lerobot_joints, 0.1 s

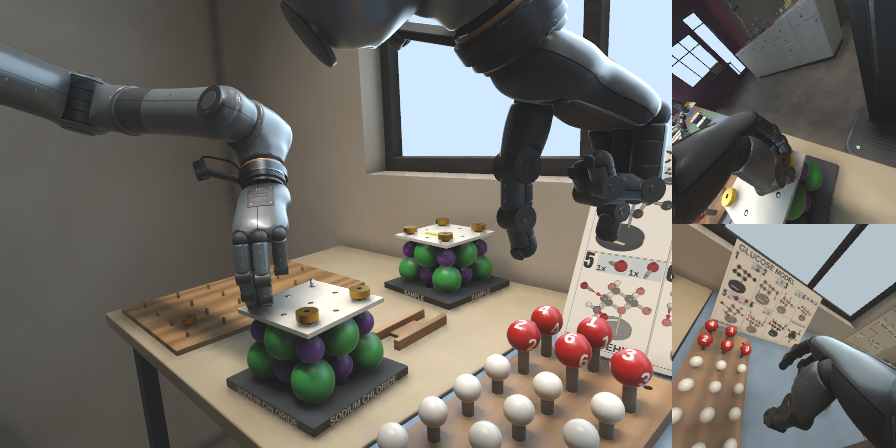R joints 47 111 -71 133 46 -48 86, 502 -400 244, 0 0 -100, 92 -40 0, 40, tips 17 8 124, 27 84 125, 6 44 75, -13 40 67. L joints 60 42 -72 107 100 -61 -56, 429 -36 130, 0 -1 -100, 52 85 0, 18, tips 16 -33 123, 25 -68 124, 6 -66 124, -13 -40 59. Torso joints 734. Base. Camera 174 -570 329, 57 80 -20, 80 -59 -8
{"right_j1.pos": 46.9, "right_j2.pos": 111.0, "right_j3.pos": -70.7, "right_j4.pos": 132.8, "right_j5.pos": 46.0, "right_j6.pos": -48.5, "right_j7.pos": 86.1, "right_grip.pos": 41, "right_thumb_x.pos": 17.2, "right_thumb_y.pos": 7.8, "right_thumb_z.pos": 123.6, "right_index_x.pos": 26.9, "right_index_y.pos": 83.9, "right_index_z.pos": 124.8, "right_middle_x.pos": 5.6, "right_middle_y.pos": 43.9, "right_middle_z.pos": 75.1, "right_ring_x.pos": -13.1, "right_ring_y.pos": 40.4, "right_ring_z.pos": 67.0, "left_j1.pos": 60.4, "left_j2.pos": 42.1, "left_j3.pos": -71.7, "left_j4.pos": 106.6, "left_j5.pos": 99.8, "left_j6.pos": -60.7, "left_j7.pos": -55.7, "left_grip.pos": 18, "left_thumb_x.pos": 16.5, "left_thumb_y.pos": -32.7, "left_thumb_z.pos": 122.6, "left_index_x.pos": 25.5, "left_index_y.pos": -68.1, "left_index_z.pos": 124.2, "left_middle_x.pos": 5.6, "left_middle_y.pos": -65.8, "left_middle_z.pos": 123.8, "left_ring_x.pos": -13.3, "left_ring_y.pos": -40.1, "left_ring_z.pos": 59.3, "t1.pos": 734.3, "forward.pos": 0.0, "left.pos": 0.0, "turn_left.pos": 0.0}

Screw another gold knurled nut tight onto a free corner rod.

{"right_j1.pos": 46.9, "right_j2.pos": 111.3, "right_j3.pos": -70.7, "right_j4.pos": 133.1, "right_j5.pos": 45.9, "right_j6.pos": -48.3, "right_j7.pos": 86.3, "right_grip.pos": 41, "right_thumb_x.pos": 17.1, "right_thumb_y.pos": 8.2, "right_thumb_z.pos": 123.6, "right_index_x.pos": 26.8, "right_index_y.pos": 83.8, "right_index_z.pos": 124.7, "right_middle_x.pos": 5.6, "right_middle_y.pos": 43.8, "right_middle_z.pos": 75.3, "right_ring_x.pos": -13.1, "right_ring_y.pos": 40.5, "right_ring_z.pos": 67.1, "left_j1.pos": 64.5, "left_j2.pos": 32.8, "left_j3.pos": -71.0, "left_j4.pos": 94.9, "left_j5.pos": 107.9, "left_j6.pos": -78.7, "left_j7.pos": -81.9, "left_grip.pos": 3, "left_thumb_x.pos": 18.5, "left_thumb_y.pos": -45.9, "left_thumb_z.pos": 118.1, "left_index_x.pos": 24.4, "left_index_y.pos": -60.0, "left_index_z.pos": 122.1, "left_middle_x.pos": 5.6, "left_middle_y.pos": -59.8, "left_middle_z.pos": 121.4, "left_ring_x.pos": -13.2, "left_ring_y.pos": -41.1, "left_ring_z.pos": 57.3, "t1.pos": 734.3, "forward.pos": 0.0, "left.pos": 0.0, "turn_left.pos": 0.0}
